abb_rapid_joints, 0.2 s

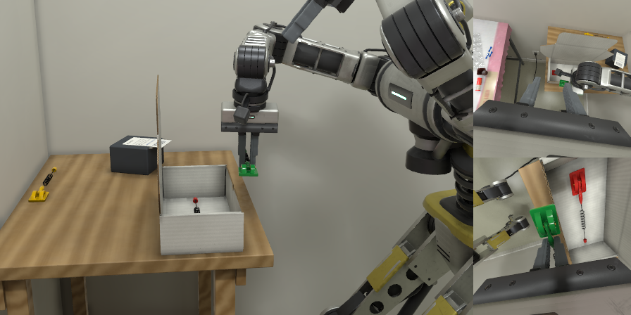R joints 105 13 -96 92 -77 96 -7, 413 -24 143, 1 -15 -99, 100 -8 2, 10. L joints 124 36 -61 113 -81 111 72, 361 118 411, 61 -8 -79, -14 -99 0, 45. Torso joints 287. Base. Camera 562 1063 485, -11 -95 -29, -99 11 1
T_ROB_R: MoveAbsJ [105.3,13.0,-95.5,92.4,-77.3,96.1,-6.9], vmax, fine, tool0;
T_ROB_R: g_MoveTo 9.9;
T_ROB_L: MoveAbsJ [123.9,36.3,-61.1,112.7,-81.1,111.0,71.6], vmax, fine, tool0;
T_ROB_L: g_MoveTo 45.4;
Set_torso [287.4];
Set_base [0.0,0.0,0.0];

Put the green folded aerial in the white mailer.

T_ROB_R: MoveAbsJ [103.5,4.6,-97.8,77.0,-79.7,98.5,-18.1], vmax, fine, tool0;
T_ROB_R: g_MoveTo 7.8;
